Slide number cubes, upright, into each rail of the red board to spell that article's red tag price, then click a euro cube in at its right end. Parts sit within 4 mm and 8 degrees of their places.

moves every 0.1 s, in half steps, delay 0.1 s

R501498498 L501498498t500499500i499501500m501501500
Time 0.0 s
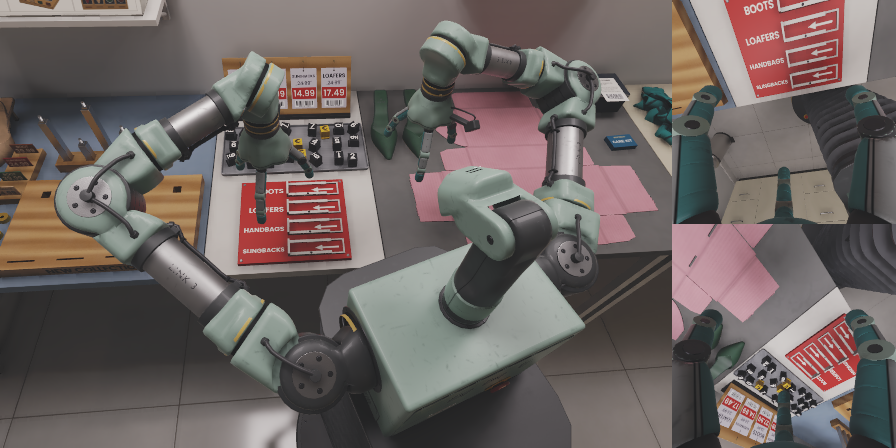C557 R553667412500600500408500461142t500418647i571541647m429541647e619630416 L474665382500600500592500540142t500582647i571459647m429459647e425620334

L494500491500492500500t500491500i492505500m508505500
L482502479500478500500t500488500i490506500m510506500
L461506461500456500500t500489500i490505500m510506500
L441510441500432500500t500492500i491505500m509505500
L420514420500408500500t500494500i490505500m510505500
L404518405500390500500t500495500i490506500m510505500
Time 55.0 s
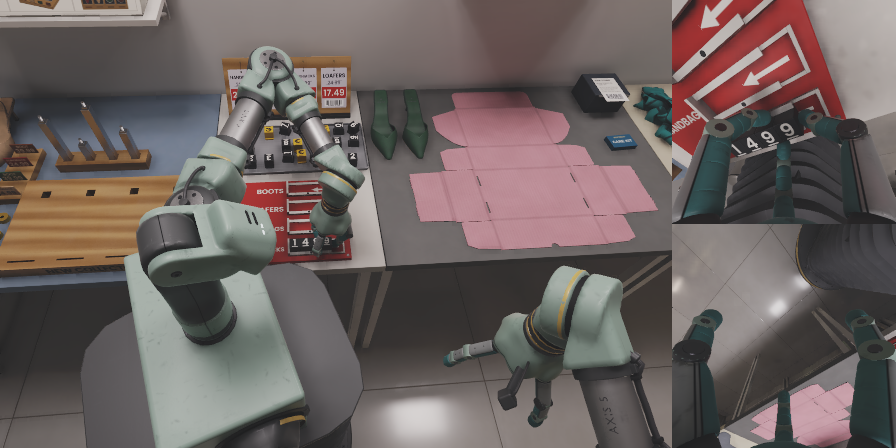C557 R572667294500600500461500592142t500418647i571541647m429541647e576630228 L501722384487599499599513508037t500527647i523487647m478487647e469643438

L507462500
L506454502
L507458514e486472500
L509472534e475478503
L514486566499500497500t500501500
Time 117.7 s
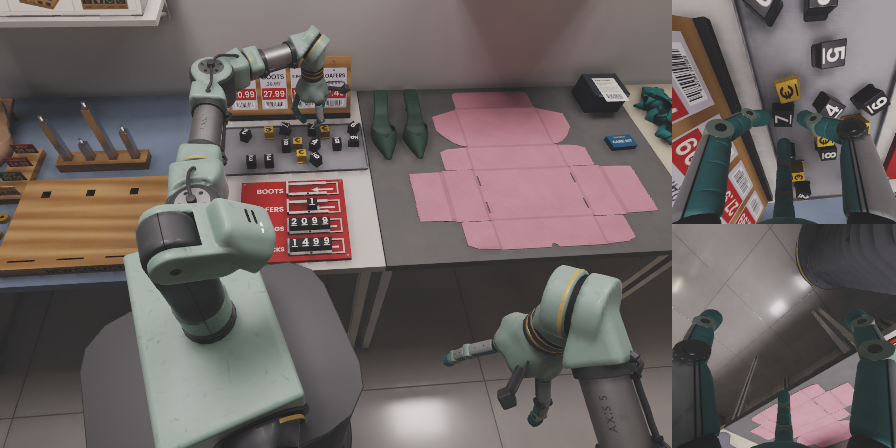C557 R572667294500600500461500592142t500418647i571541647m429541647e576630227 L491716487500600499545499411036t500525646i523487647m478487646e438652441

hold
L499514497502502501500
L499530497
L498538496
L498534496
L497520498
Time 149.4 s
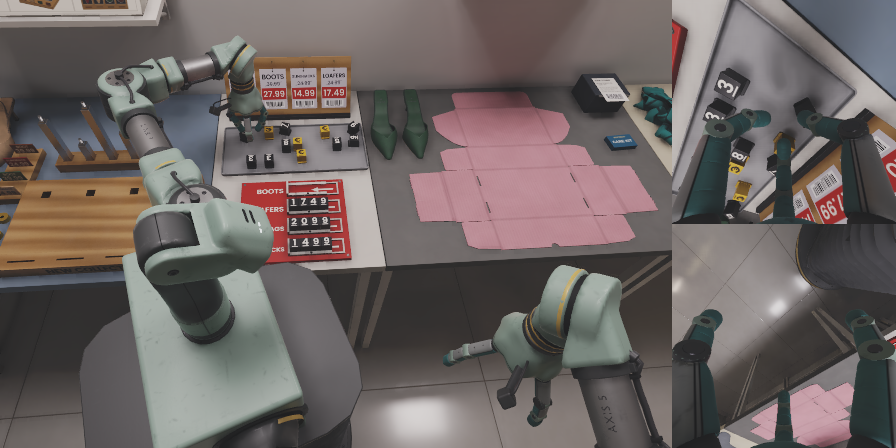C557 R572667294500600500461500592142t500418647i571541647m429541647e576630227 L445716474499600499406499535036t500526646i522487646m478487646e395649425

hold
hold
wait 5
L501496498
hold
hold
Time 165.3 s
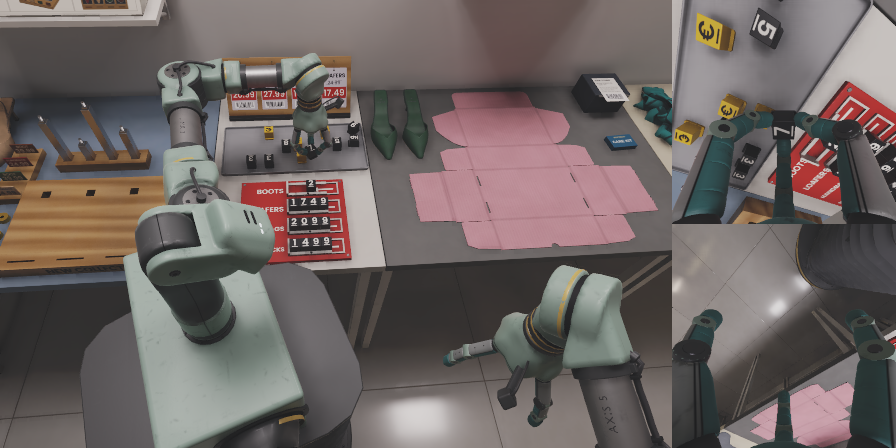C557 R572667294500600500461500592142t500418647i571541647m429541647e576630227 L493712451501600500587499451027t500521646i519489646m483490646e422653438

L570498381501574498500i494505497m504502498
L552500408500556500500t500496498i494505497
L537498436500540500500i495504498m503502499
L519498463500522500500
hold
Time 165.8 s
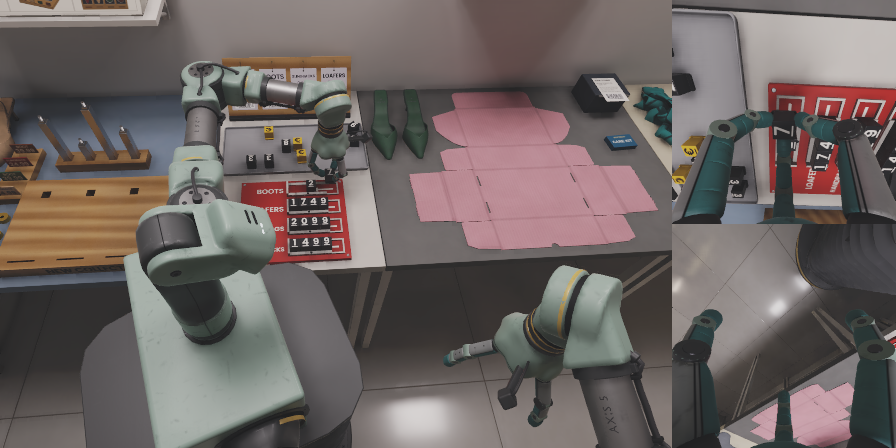C557 R572667294500600500461500592142t500418647i571541647m429541647e576630228 L505712432502600501559499420027t500522646i519489646m483490646e433654440

L503496492498504499500
L500496496
hold
hold
L502512497503500502500
L503528495505498503500
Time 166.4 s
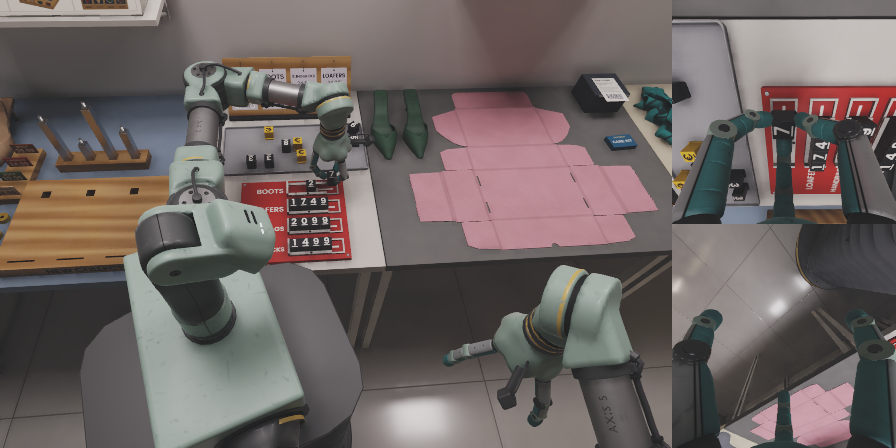C557 R572667294500600500461500592142t500418647i571541647m429541647e576630228 L506712431502600500557498418027t500522646i519489646m482490646e434654440

L503538495
L500536496
L497524498502500501500t500496499i494505497m503502499
L497514498
L497510498
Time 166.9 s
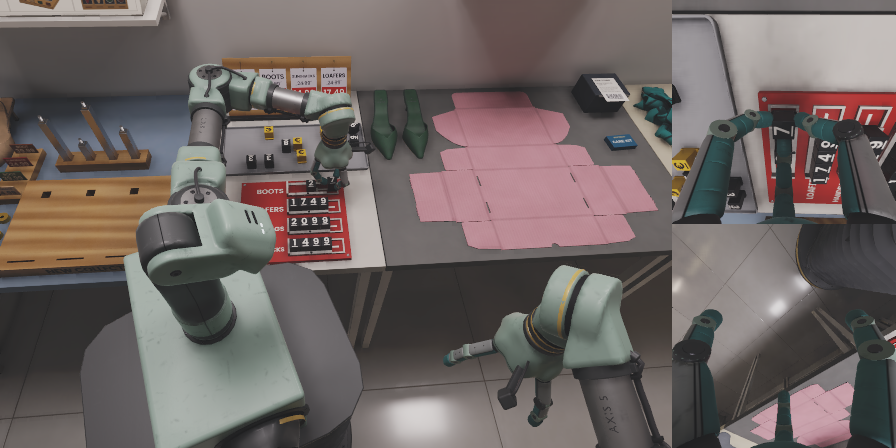C557 R572667294500600500461500592142t500418647i571541647m429541647e576630228 L506718431501600502558501418027t500522646i519489646m482490646e436656440

L497510498
L499510497
hold
L499500497
hold
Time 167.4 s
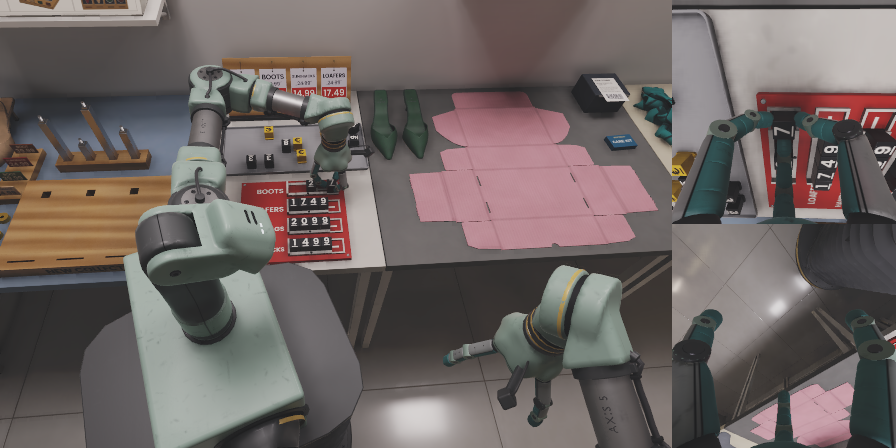C557 R572667294500600500461500592142t500418647i571541647m429541647e576630228 L506721431501600502557501418027t500522646i519489646m482490646e436656440

Lt500495498i493506497m504502498
Lt500494498m505503498
Lt500495498i494505497m504502498
Lt500499499i498502499m501501499
Lt500501500i501500500m499500500
Lt500503500i502499500m498499500
Lt500503500i502499500m497498500
hold
L499494497
L498480499m498499500
L498464499500498500500
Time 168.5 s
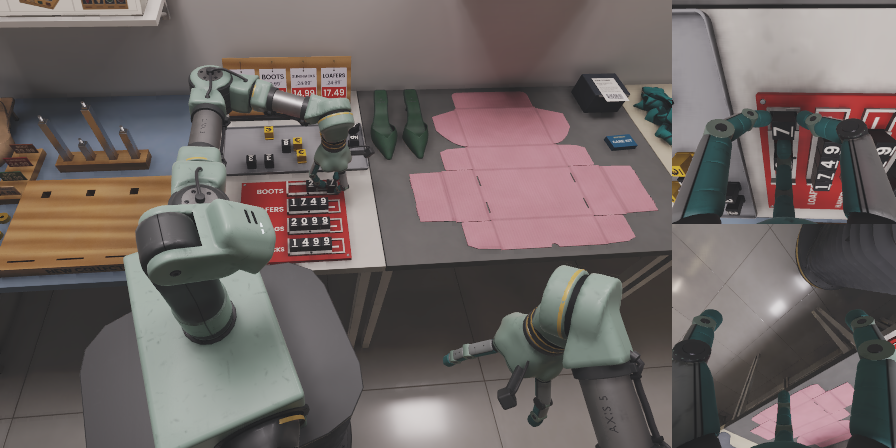C557 R572667294500600500461500592142t500418647i571541647m429541647e576630228 L506721430500600502557501418034t500525646i522488646m479488646e436656440

L498464499499486502500t500501500
L499474497501470503500
L501486498500446507500m499500501
L501492498501424510500
L501494498501402513500
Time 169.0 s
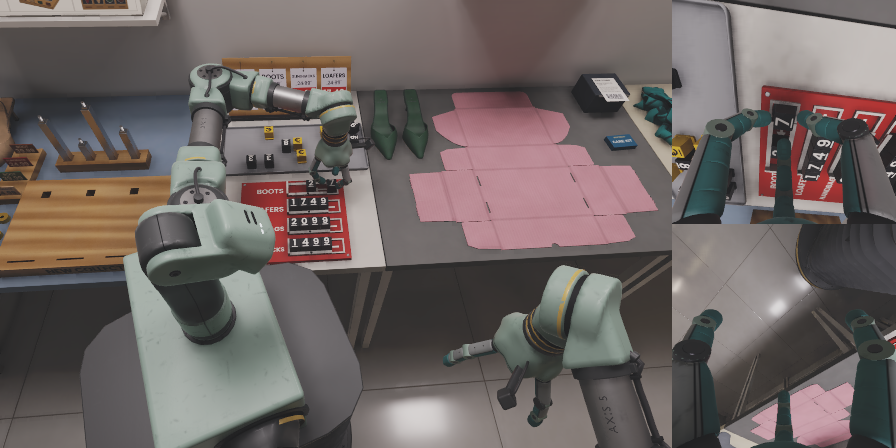C557 R572667294500600500461500592142t500418647i571541647m429541647e576630228 L506716431498600502570503429035t500526646i522488646m478487646e437655441

L501494498504390512500
L501494498506390513500
L501494498507400512500
L498496499505422510500
L498500499505444508500
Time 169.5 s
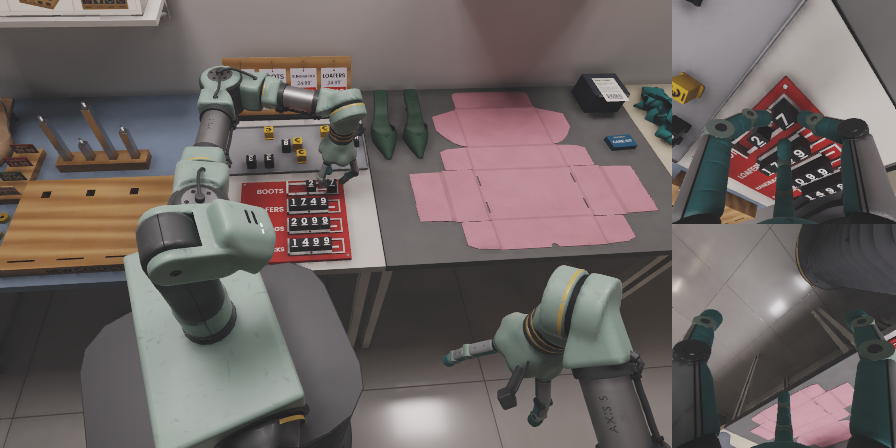C557 R572667294500600500461500592142t500418647i571541647m429541647e576630228 L506716431489599500599511489036t500526646i522488646m477487647e442657441

L498518499502468504500
L495536497
L483538496502494501500
L467526496
L447510494
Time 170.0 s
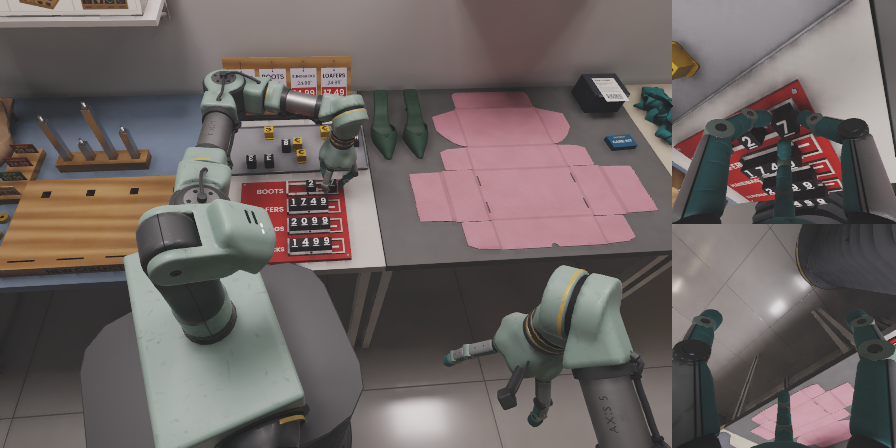C557 R572667294500600500461500592142t500418647i571541647m429541647e576630228 L505720431487599499599513508036t500526646i522488646m477487647e443659441

L432500492
L427498491
L432498492499500502500
L454498494
L474498495
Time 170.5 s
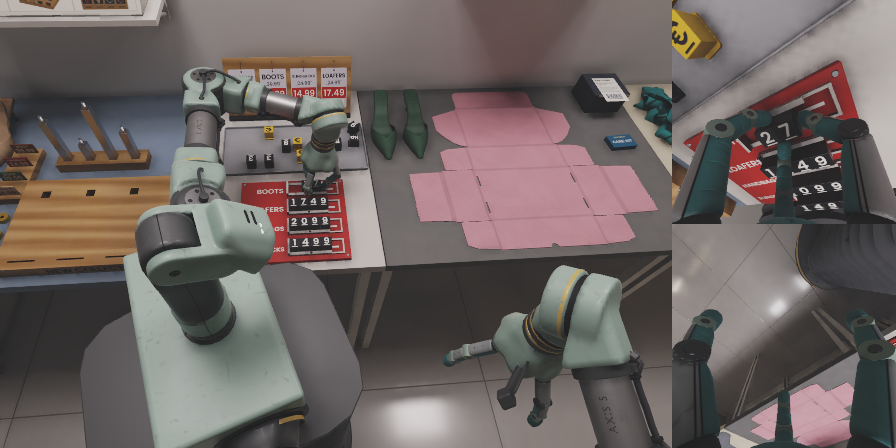C557 R572667294500600500461500592142t500418647i571541647m429541647e576630228 L493721430486599499599514508036t500526646i522488646m477487647e432657440

hold
hold
hold
L497496498
hold
L501486498
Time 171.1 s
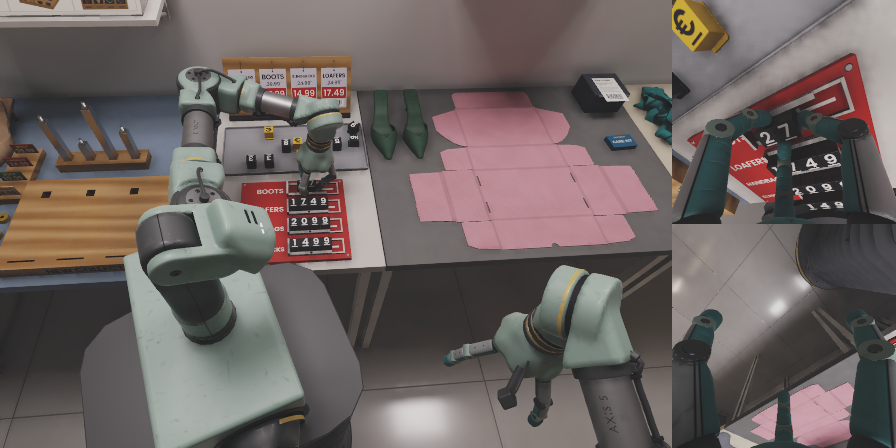C557 R572667294500600500461500592142t500418647i571541647m429541647e576630228 L491722429486599498599514508036t500526646i522488646m477487647e430657439

L507476497
L508460498
L509452501
L512458515501498498500
L519474534502496497500
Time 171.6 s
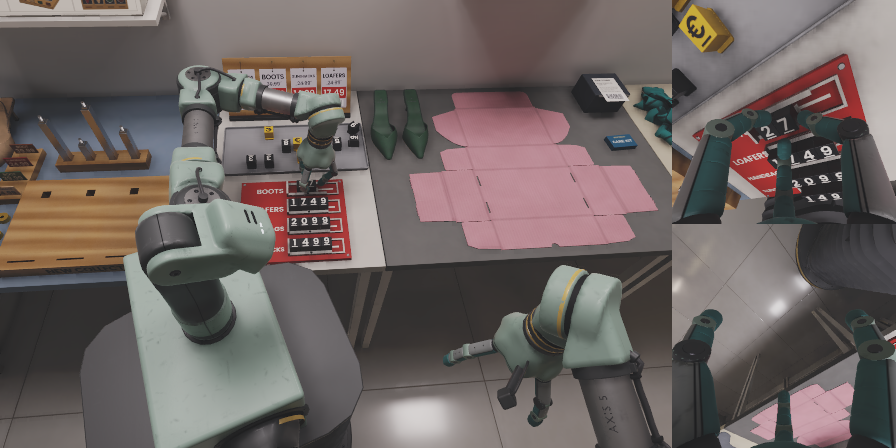C557 R572667294500600500461500592142t500418647i571541647m429541647e576630228 L492718430486599499599514508036t500526646i522488646m477487647e430656440

L533488564503492495500
L546496591504490493500
L559498619504486491500
L569500637505484489500e562504507
L575500646505482489500e575500505
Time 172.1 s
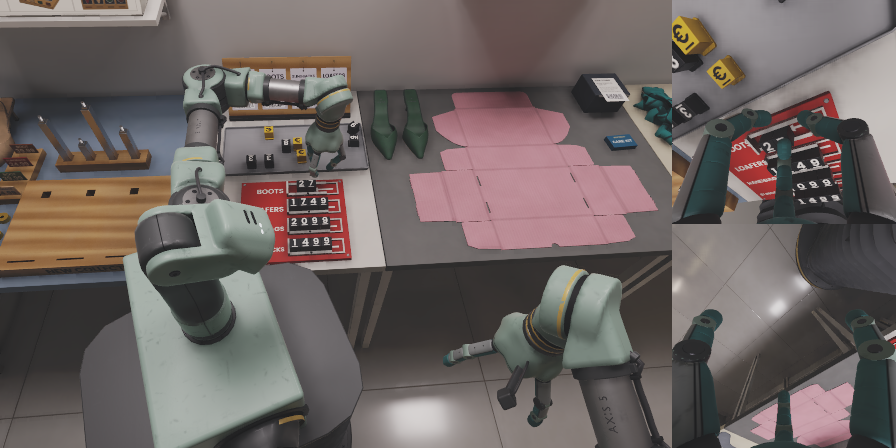C557 R572667294500600500461500592142t500418647i571541647m429541647e576630228 L498714442489599499598511513036t500526646i522488646m477487647e434656440

L575500650508482488500e592502505
L575498650508482488500
L574498647508484488500
L569500637505484489500
L563500621505486489500
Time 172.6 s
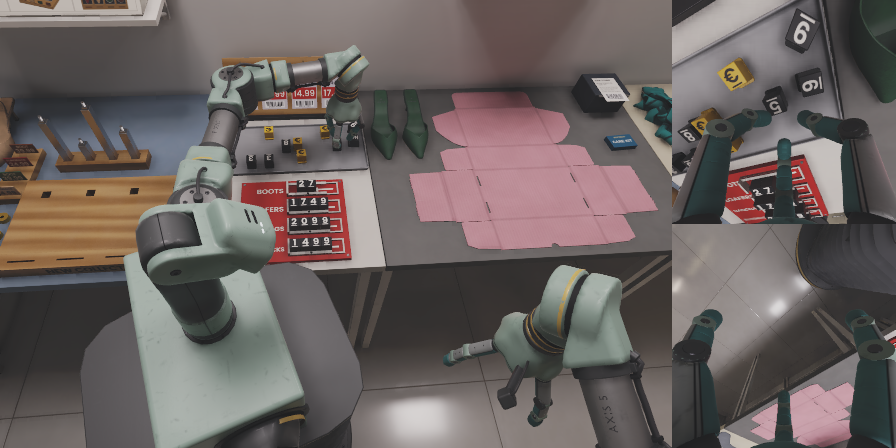C557 R572667294500600500461500592142t500418647i571541647m429541647e576630227 L513715471496600501597504525036t500526646i522488646m477487647e451656441

L547500594505488492500
L532498565504492493500
L518496538
hold
hold
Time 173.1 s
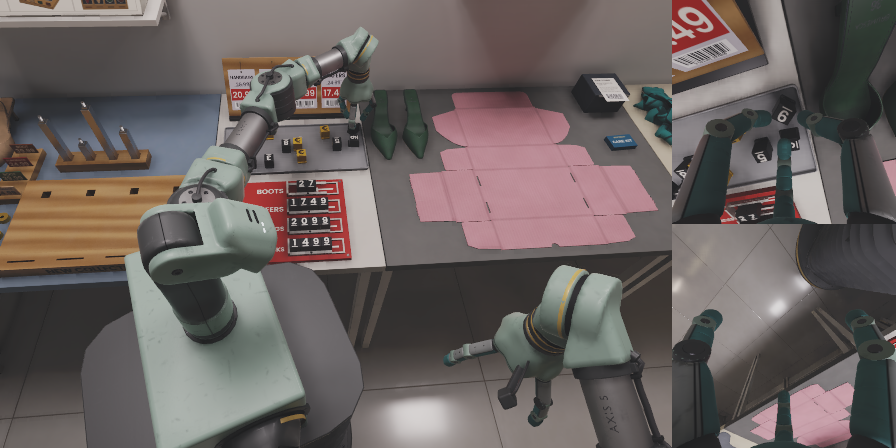C557 R572667294500600500461500592142t500418647i571541647m429541647e576630227 L522716489501600502595498532036t500526646i522488646m477487647e471656438

hold
hold
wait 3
L496496495
hold
hold
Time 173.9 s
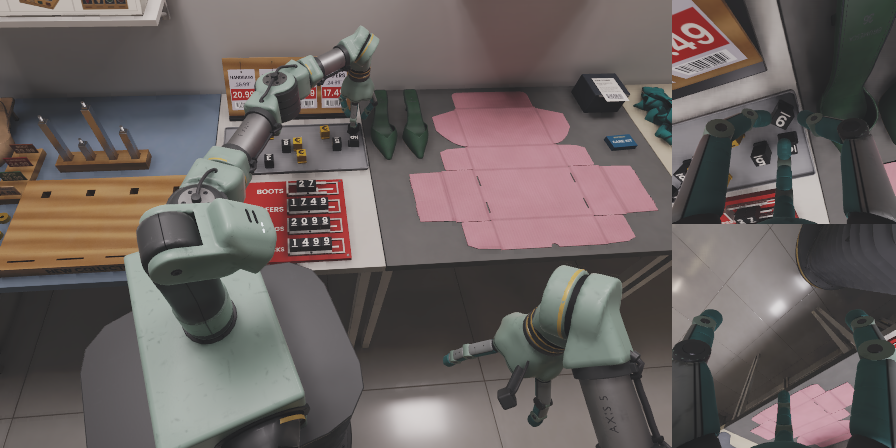C557 R572667294500600500461500592142t500418647i571541647m429541647e576630227 L523716490502600503595497532036t500526646i522488646m477487647e473656437

hold
L495514492500498500500
L494530491502496501500
L493540493
L496536495
